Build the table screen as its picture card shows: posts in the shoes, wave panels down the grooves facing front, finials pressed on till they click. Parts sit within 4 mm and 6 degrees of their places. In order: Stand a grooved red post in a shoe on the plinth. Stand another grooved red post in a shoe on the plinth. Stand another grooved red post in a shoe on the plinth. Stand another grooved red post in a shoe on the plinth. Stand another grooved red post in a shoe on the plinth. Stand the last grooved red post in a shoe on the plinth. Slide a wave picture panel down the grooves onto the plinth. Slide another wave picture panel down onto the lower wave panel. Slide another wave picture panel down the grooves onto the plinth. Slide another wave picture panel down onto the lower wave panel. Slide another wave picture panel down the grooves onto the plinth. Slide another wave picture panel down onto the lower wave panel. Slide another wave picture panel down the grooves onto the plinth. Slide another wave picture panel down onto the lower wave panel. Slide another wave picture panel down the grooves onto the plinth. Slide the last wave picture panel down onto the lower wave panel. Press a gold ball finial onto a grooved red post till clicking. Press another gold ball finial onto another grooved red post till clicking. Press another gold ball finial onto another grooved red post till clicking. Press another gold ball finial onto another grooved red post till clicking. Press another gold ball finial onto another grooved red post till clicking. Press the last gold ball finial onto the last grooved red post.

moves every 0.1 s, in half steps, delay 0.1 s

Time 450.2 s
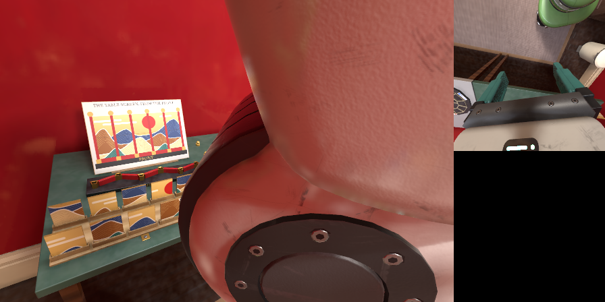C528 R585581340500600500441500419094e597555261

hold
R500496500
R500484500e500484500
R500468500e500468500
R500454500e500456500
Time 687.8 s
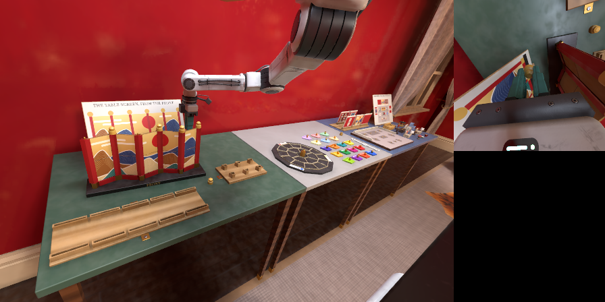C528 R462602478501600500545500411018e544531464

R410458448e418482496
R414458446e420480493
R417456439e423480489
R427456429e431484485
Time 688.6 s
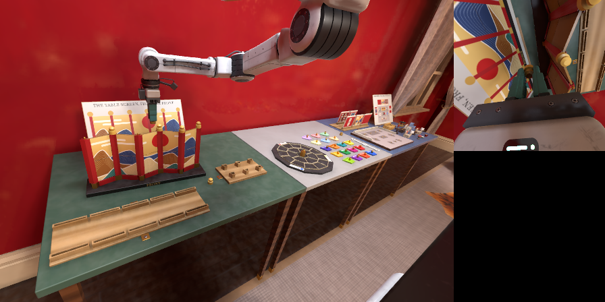C528 R431585448501600500545500411018e515525459

R487464399e467496485
R493468408
R498476425
R498492452
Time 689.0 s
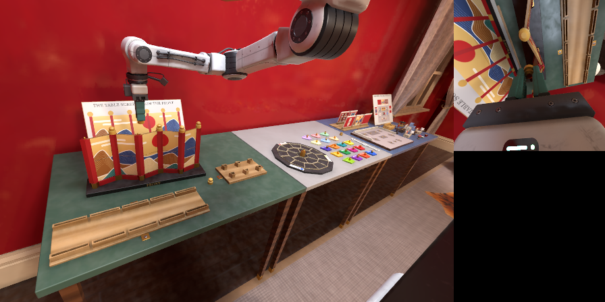C528 R428577428500600500545500411018e508524456

R500506478
R501508492
hold
R500500500
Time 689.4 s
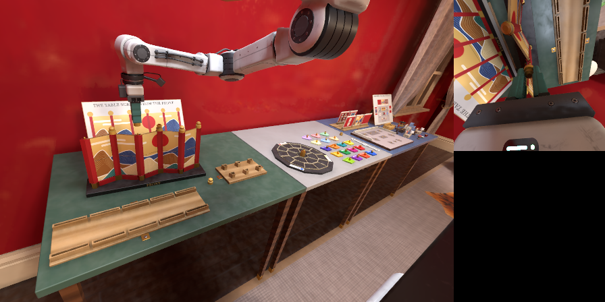C528 R428578423501600500545499411018e507525455

hold
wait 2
R502512500
R502524500
R502528498
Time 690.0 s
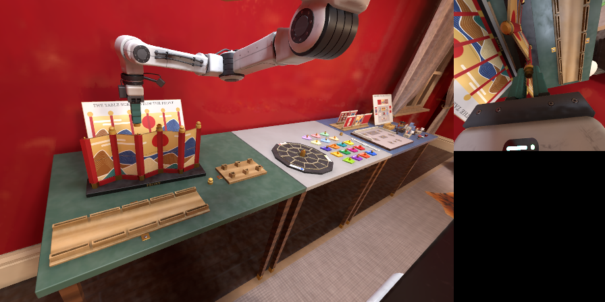C528 R428580423501600500545499411018e508527455

R502526498502500502500
R502522500
R500518500
R500518500
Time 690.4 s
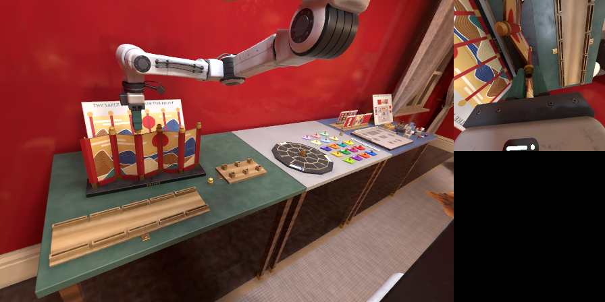C528 R428585423500600501545501411018e508529454

R500520498
R500520500e500502500
R502522500
hold
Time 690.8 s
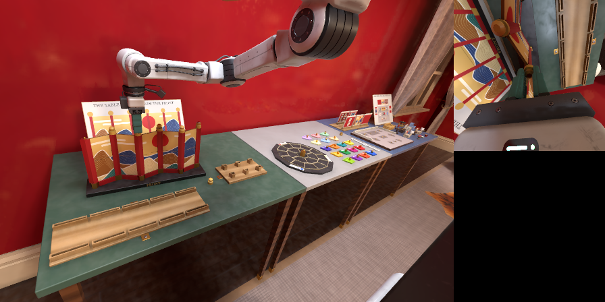C528 R428588423500600501545501411018e508529454

hold
R502516500
hold
R502514500
R502504498
R502494498
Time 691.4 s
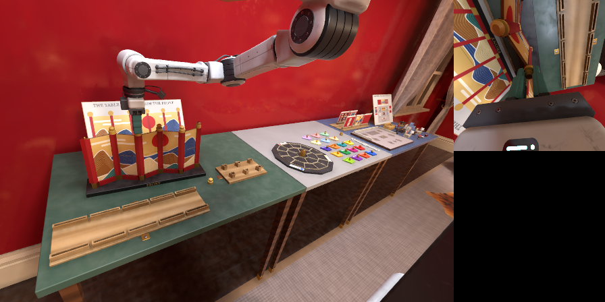C528 R428588423500600501545501411018e508530454

hold
R500494500
hold
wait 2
R502500500
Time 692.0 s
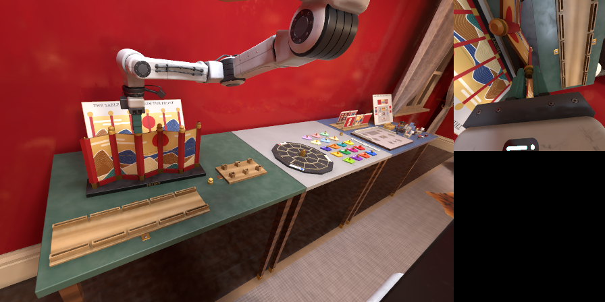C528 R428587423500600501545501411018e508529454

R502504500500500500513
hold
R500502500
hold
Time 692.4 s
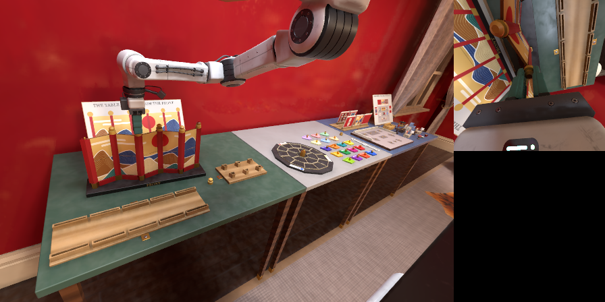C528 R428588423500600501545501411018e509530454

hold
hold
R500496500
R500484500
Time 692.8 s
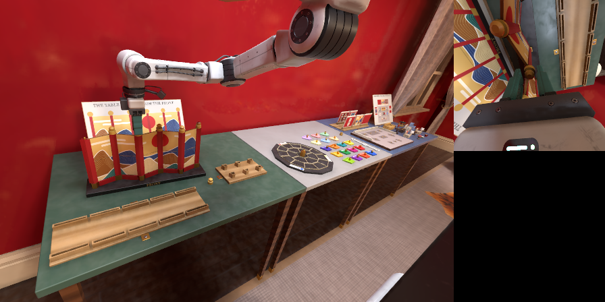C528 R428588423500600501545501411031e508530454

R502468498
R505448495
R511436490498500498503
R523456480
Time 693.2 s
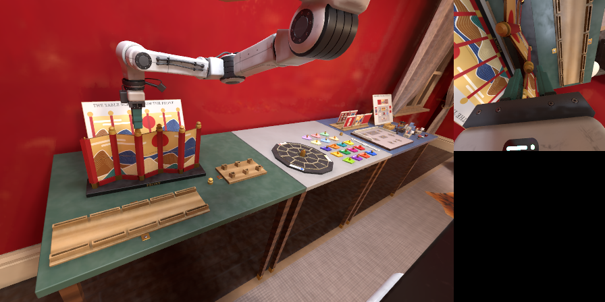C528 R429578422500600500545500411031e508526455

R539490469500500500500e520502509
R564524471
R582542484
R594552502
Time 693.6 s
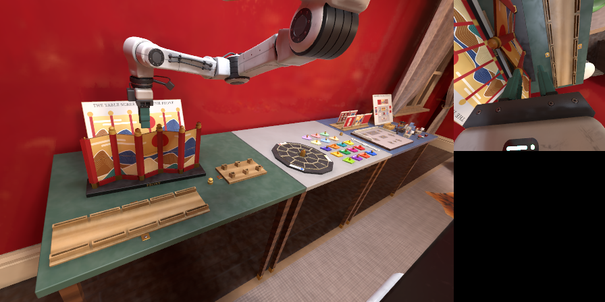C528 R442581417500600500545501411034e517530458

R594554517
R593556525e600528514
R592556529e601520511
R592554531
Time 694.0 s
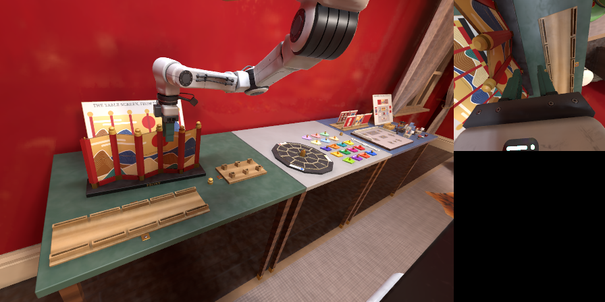C528 R461593422500600500545500411034e538537460

R592554531
R592554531
R590556531
R586560530
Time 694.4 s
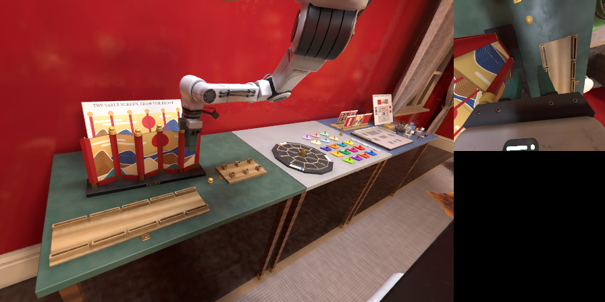C528 R481605428500600500545500411034e561540459

R582568529
R571580525
R556590519
R539596514
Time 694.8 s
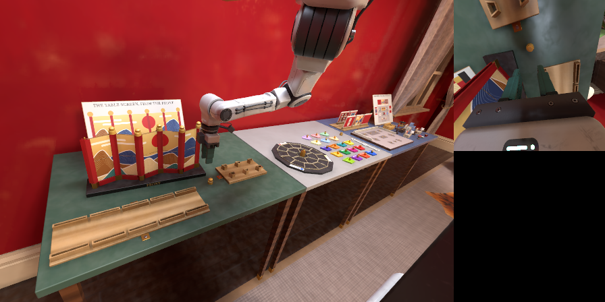C528 R496621434500600500545500411034e576542454

R524592508
R513570504
R504544501
R500520500
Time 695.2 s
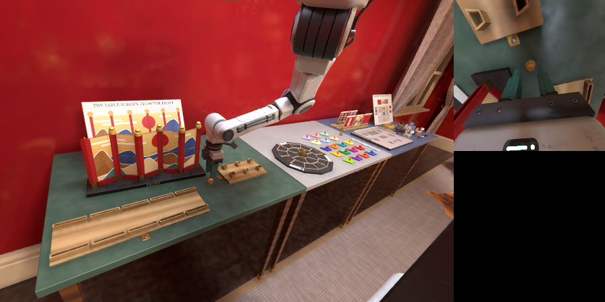C528 R499637435500600500545500411034e577547450

hold
hold
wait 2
R502508498
R503520495498500500500
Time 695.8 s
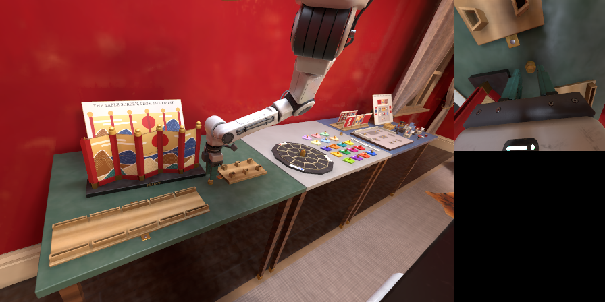C528 R499638435500600500545500411034e577547450

R501524496
R500522498
R500514498
hold
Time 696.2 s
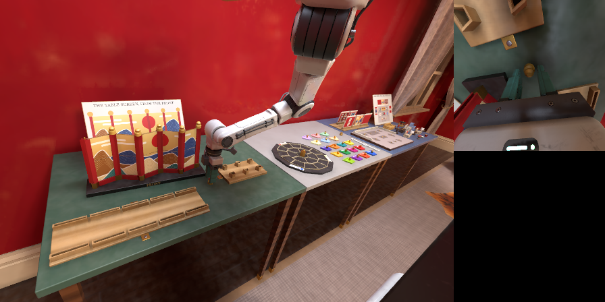C528 R499643434500600499545500411034e576549449

hold
R500498500500500500466
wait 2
R500500500
hold
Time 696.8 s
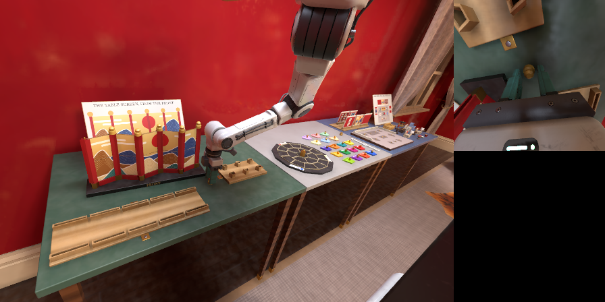C528 R499643434500600499545500411032e576549449

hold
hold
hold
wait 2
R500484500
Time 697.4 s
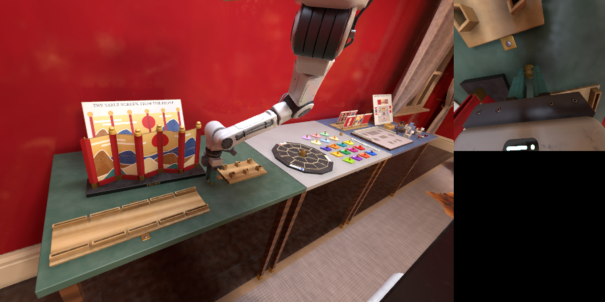C528 R499643434500600499545500411018e576549449

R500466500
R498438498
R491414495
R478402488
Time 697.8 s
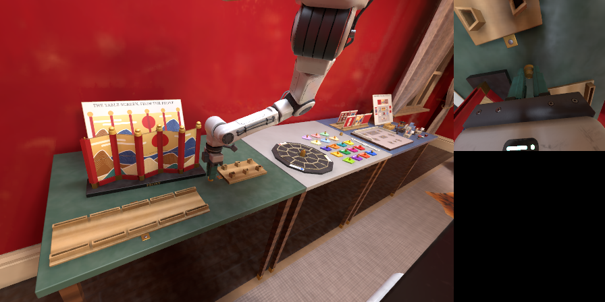C528 R499633434500600500545500411019e578545452

R462404480e468474530
R442414471
R427426466
R416442457
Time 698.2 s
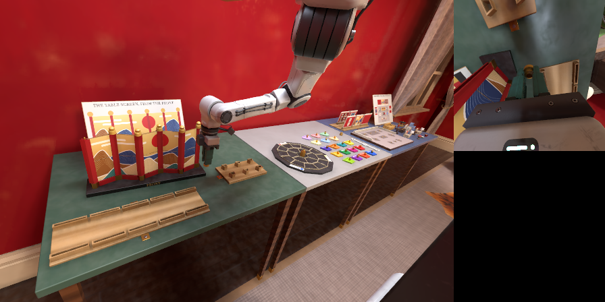C528 R489614429500600500545500411018e567542457

R411454454
R407460453
R405464453
R403464455
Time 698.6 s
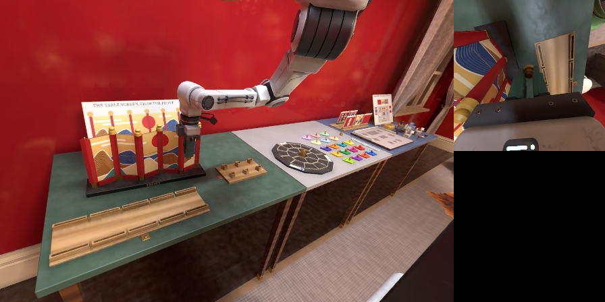C528 R470604420500600499545499411018e545545456

R404464457e390492486
R402462462e392482486
R399462468e395476481
R398462475
